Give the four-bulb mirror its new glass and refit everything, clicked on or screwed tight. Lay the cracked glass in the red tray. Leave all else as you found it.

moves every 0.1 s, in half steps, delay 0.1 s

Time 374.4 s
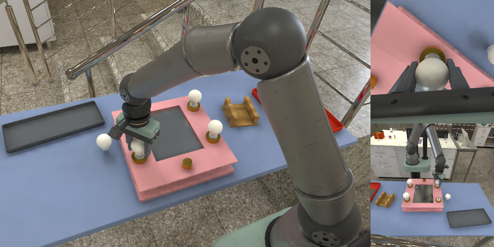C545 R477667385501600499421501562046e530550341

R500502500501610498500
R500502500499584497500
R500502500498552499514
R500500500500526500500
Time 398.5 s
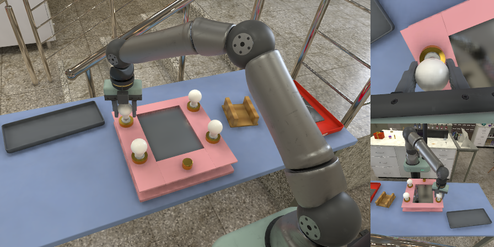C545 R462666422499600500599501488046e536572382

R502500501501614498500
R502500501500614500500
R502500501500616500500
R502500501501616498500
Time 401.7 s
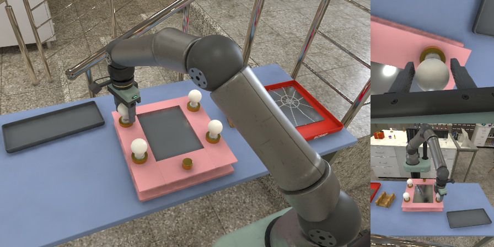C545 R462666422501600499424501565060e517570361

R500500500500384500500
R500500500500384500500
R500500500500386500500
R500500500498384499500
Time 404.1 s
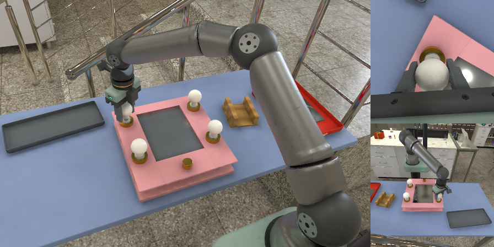C545 R462666422500600500553500585046e541577390

R500500500500500500500
R500500500500500500497
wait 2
R500500500500548500500
R500500500500598500500
R500500500500614500500
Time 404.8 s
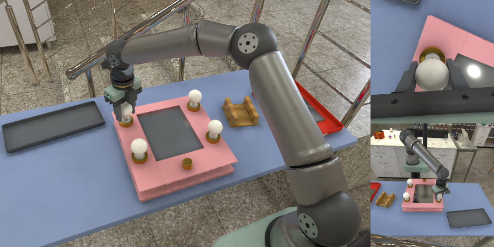C545 R462666422500600500580500560046e540576388

R500500500500616500500
R500500500500616500500
R500500500500616500500
R500500500502616501500
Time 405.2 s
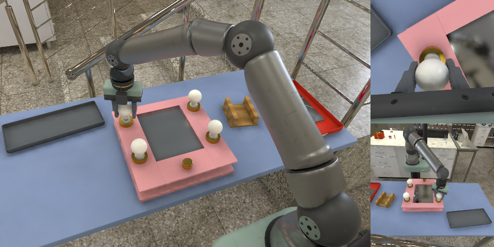C545 R462666422500600500597500477046e536572383

R500500500500616500500
R500500500500616500500
R500500500503614499500
R500500500501614498500
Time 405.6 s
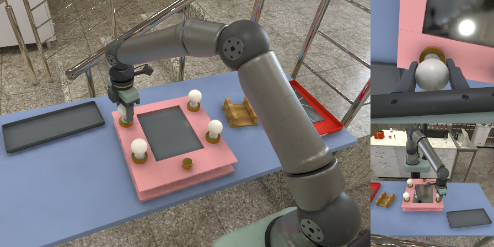C545 R462666422500600501554500416046e532570378

R500500500500616500500
R500500500502616501500
R500500500500616500500
R500500500500616500500
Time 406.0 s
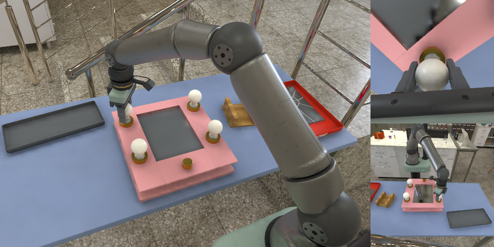C545 R462667422501600500459500409046e526569372

R500500500503616499500
R500500500501614498500
R500500500501614498500
R500500500503616499500
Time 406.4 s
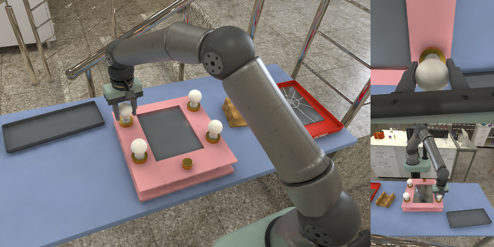C545 R462667422501600499404500473046e522569367

R500500500503616499500
R500500500501614498500
R500500500501616498500
R500500500501616498500
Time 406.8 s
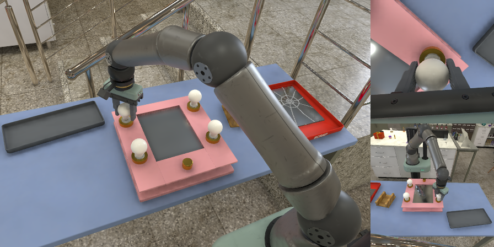C545 R462667422500600499418501557046e517570362

R500500500501616498500
R500500500501616498500
R500500500501610498500
R500500500500582500500
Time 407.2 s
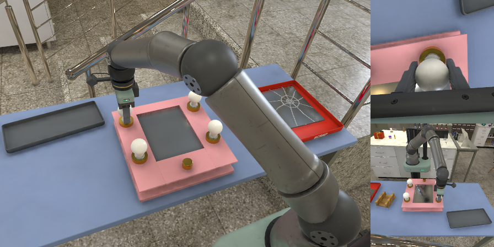C545 R462667422500600500490500600046e513571357

R500500500500552500514
R500500500500526500500
hold
hold
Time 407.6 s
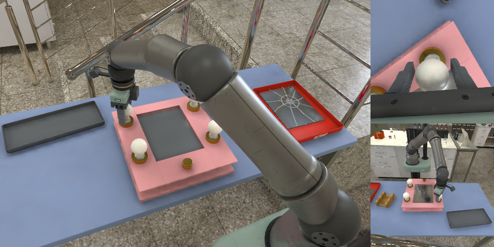C545 R462667422499600500515500599060e511572355

R500500500498492499500
R500500500498450499500
R502500501500408500500
R502500501500388500500
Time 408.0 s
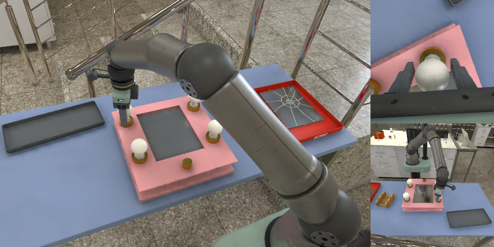C545 R462667422500600499489501599060e512572357

R500500500500384500500
R500500500500384500500
R500500500500384500500
R500500500500384500500
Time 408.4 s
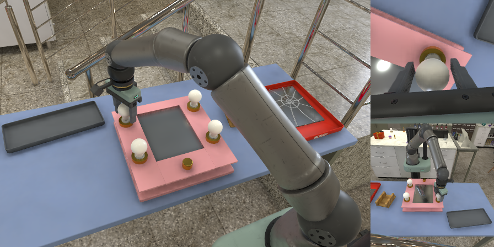C545 R462667422501600500417501555060e517570361

R499500502498386499500
R500498500498386499500
R500500500498384499500
R500500500499384502500
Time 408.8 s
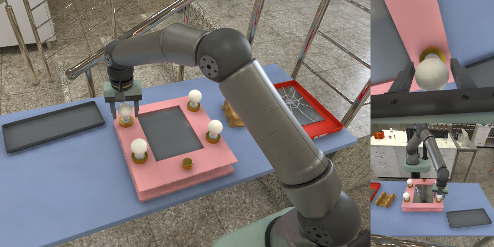C545 R462667422502600500408501461060e522569368

R500500500499384502500
R500500500500384500500
R500500500500384500500
R500502500498386499500
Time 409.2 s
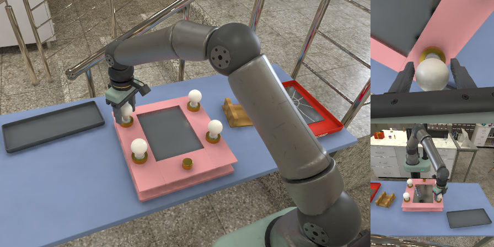C545 R462667422501600501461501408060e526569372

R500500500498386499500
R500500500500384500500
R500500500500384500500
R500500500500384500500
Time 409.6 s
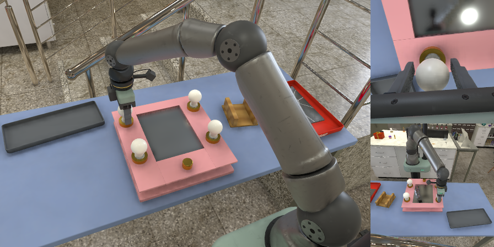C545 R462667422501600501546500411060e531570377

R500502500500384500500
R500500500500386500500
R500500500498386499500
R500500500498384499500
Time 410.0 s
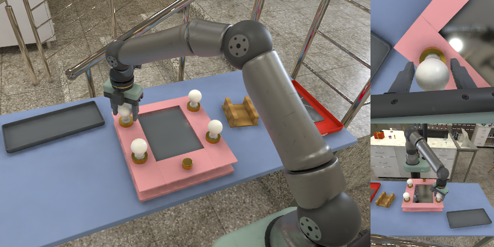C545 R462667422500600500599500489060e536573384

R500500500499384502500
R500500500499384502500
R500502500500390500500
R500500500500418500500
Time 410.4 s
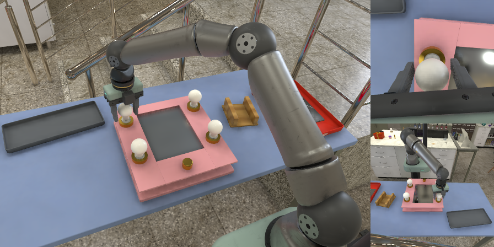C545 R462667422500600500572500569060e540577389

R501500498500448500484
R500500500500474500500
hold
hold
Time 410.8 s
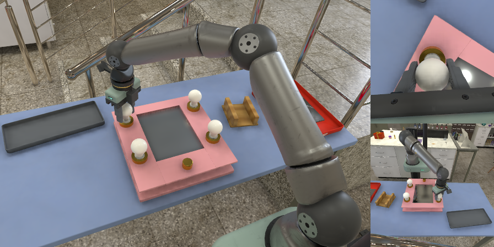C545 R462667422500600500553500585046e541578390

R500500500500500500497
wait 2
R500502500500550500500
R500502500500598500500
R500502500500614500500
R500502500500616500500
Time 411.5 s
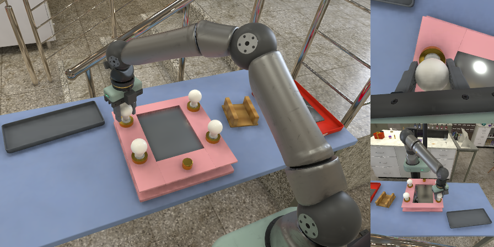C545 R462667422500600500586500551046e539575387

R499502502500616500500
R499502502500616500500
R499502502502616501500
R499502502502616501500
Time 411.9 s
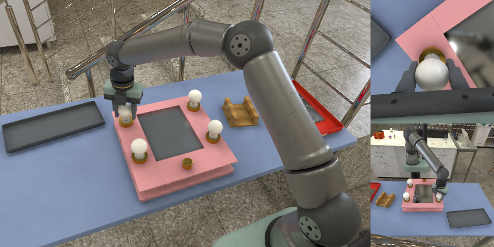C545 R462667422500600500597500477046e536573383

R500502500500616500500
R500502500500614500500
R500502500501616498500
R500502500501616498500
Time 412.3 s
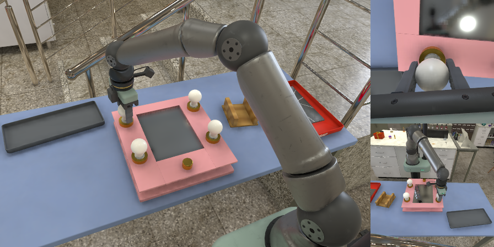C545 R462667422500600500535500406046e530570376

R500502500502616501500
R500502500502616501500
R500502500501614498500
R500502500501614498500
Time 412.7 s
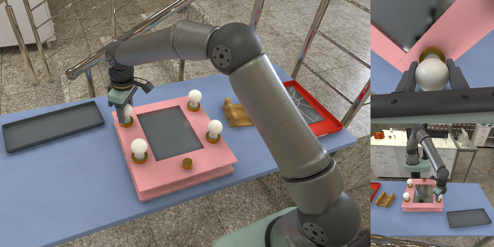C545 R462667422501600500449500414046e525569371

R500502500503616499500
R500502500503616499500
R500502500501616498500
R500502500501614498500
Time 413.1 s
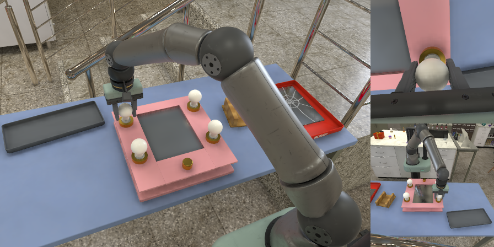C545 R462667422501600499404500473046e522569367

R500502500501614498500
R500502500501616498500
R500502500501616498500
R500502500501616498500
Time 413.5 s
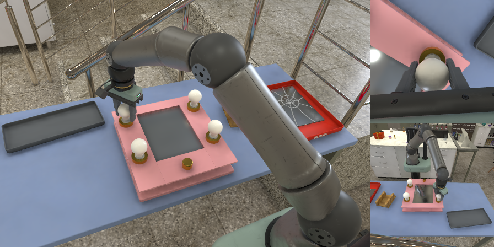C545 R462667422500600499424501566046e516570361

R500502500501616498500
R500502500501610498500
R500500500500584500500
R500500500500552500514
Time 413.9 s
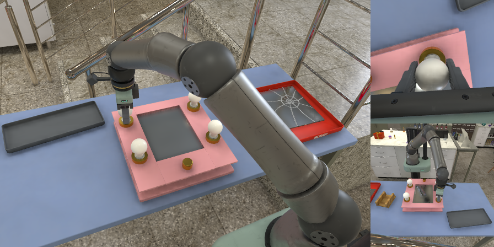C545 R462667422500600499498501600046e512572356

R500500500500526500500
hold
hold
R500502500501490498500
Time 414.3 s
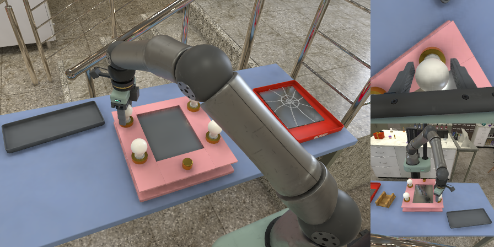C545 R462667422499600500515501599060e511572356

R500502500501450498500
R500500500498408499500
R502498501497388501500
R500498500500386500500
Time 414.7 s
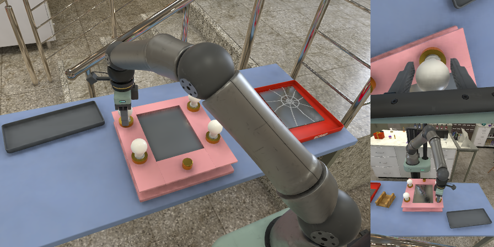C545 R462668422500600499468501595060e514571359

R500500500500386500500
R500500500500384500500
R501500503498384499500
R500500500498386499500
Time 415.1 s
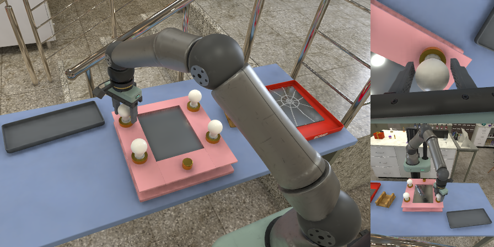C545 R462668422501600500411501546060e518570363

R500500500500386500500
R500500500499386502500
R500500500498384499500
R499500502498384499500
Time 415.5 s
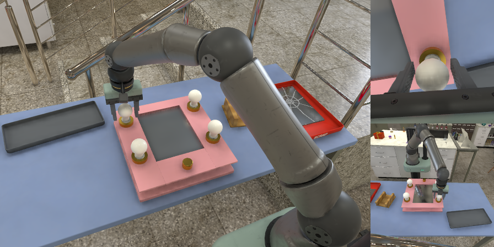C545 R462668422501600500412501452060e523570369

R498500499500386500500
R500500500500386500500
R500500500500384500500
R500500500498384499500
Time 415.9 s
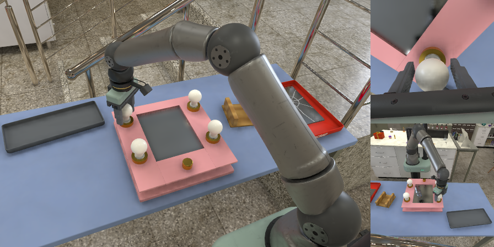C545 R462668422501600501481501402060e528570374

R500500500498384499500
R500500500500386500500
R500502500499386502500
R500500500498384499500
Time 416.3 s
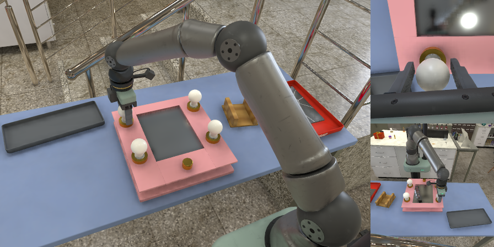C545 R462667422500600501563501422060e533571380

R500500500500384500500
R500500500499386502500
R501502498500386500500
R500502500500384500500
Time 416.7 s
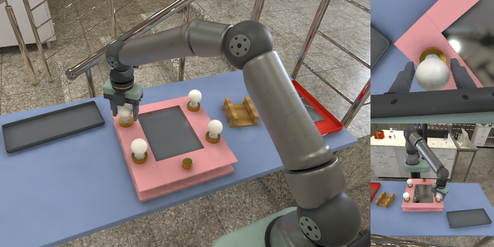C545 R462667422500600500600500499060e537574385

R500500500500384500500
R502500501498392499500
R500500500498416499500
R498500499500448500484
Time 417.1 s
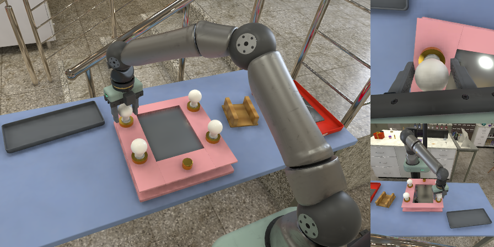C545 R462668422500600500568500573060e541578390

R500500500500476500500
R500500500500492500500
hold
hold
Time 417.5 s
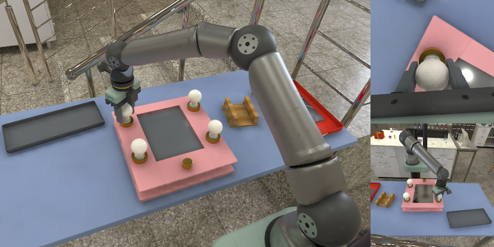C545 R462667422500600500555500584046e541578391

R500500500500500500497
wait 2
R500500500500548500500
R500502500500596500500
R500502500500612500500
R500502500500614500500
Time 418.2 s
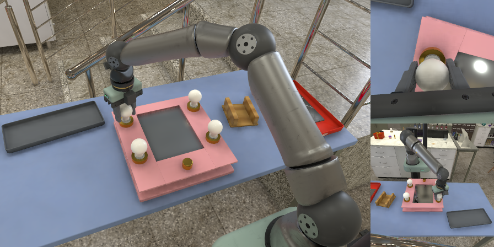C545 R462667422500600500580500559046e539577389

R500502500502614501500
R500502500502612501500
R500502500500612500500
R500502500500614500500
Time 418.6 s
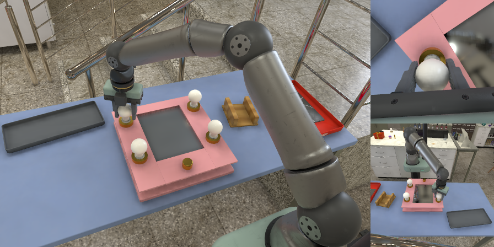C545 R462668422500600500598500478046e536573383

R500502500502614501500
R500502500502612501500
R500502500500612500500
R500502500501612498500
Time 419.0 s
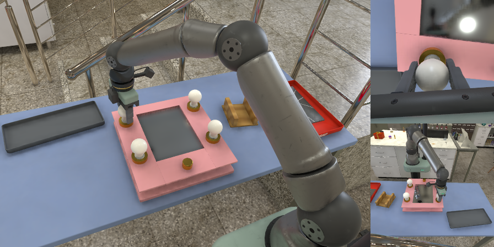C545 R462668422500600500537500407046e530570377

R500502500503614499500
R500502500502614501500
R499500502502612501500
R499500502501612498500
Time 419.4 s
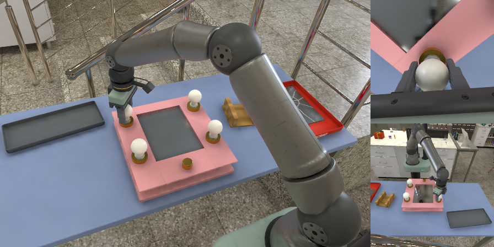C545 R462668422501600500454500411046e525570371

R499500502501614498500
R499500502503614499500
R499500502503612499500
R499500502501612498500
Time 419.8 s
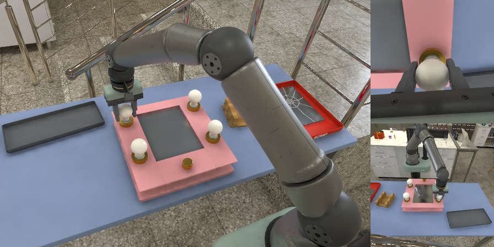C545 R462668422501600499406500467046e522570368

R499500502501614498500
R501500503501614498500
R501500503501612498500
R501500503501612498500
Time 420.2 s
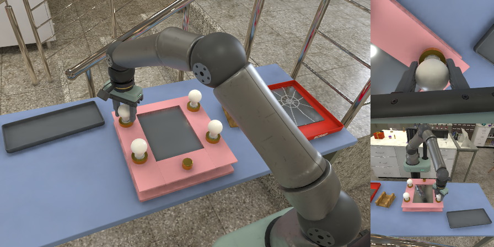C545 R462668422500600499419500559046e516570361

R502500501501614498500
R502502501501608498500
R500502500501570498500
R500502500498528499495
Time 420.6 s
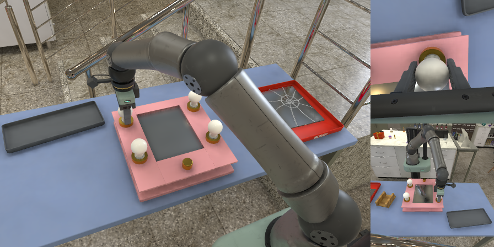C545 R462668422500600500482500598047e513572357

R500500500
R500500500500506500500
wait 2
R500500500500506500518
hold
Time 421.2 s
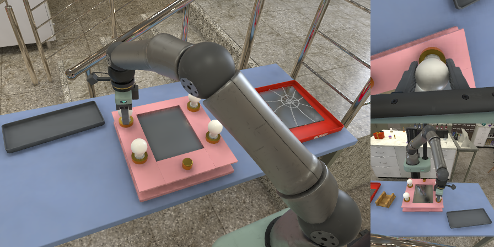C545 R462668422500600499486501599046e513572357

hold
hold
R498488499
R500464500
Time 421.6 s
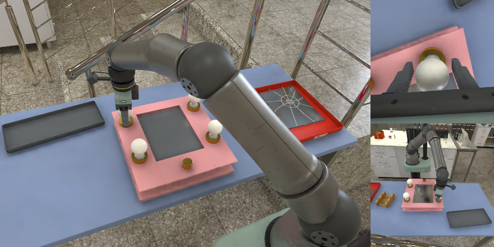C545 R462668422500600499488501599064e513572357

R500442500
R501434498
R517436486500500500524
R544440464
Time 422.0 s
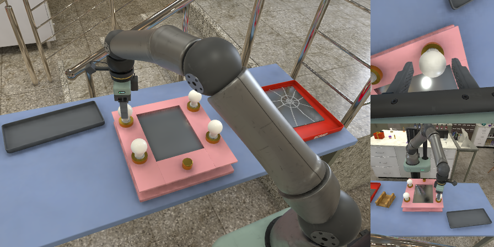C545 R462657422500600500488500599064e515568355

R562444446500500500537
R568450438
R562460446
R548470459
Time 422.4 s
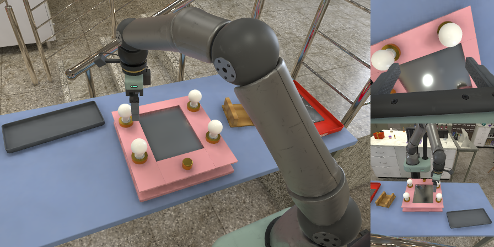C545 R475644410499600500488500599110e529550343

R528484475
R511494489
hold
hold
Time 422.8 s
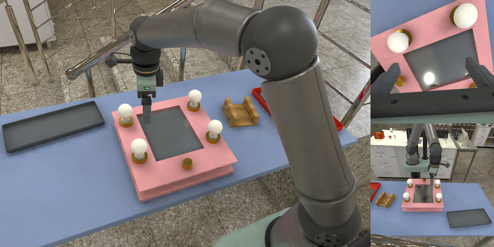C545 R481641405500600500488500599110e533547340

hold
hold
hold
hold
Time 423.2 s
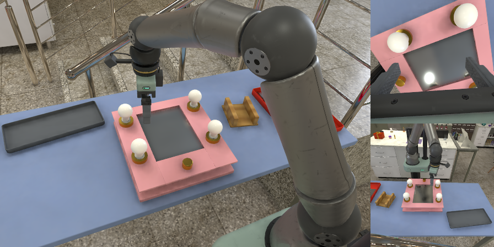C545 R481641405500600500488500599110e533547340

hold
hold
hold
hold
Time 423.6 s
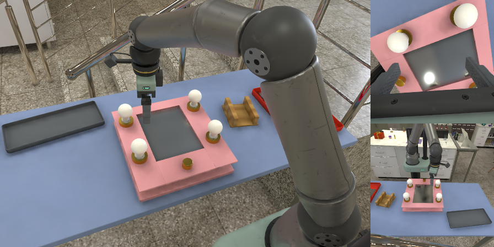C545 R481641405500600500488500599110e533547340

done
